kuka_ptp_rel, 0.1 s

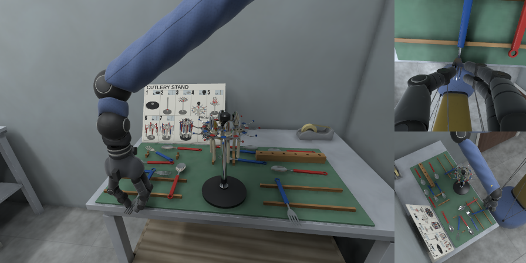R joints 80 18 -127 113 -56 -23 -89, 503 -30 37, 0 0 -100, -1 -100 0, 14, tips 0 -19 176, 15 17 178, -15 18 178. Torso joints 895. Base. Camera 76 -320 504, 88 16 -44, 15 -99 -5

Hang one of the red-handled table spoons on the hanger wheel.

GRIP(14.5)
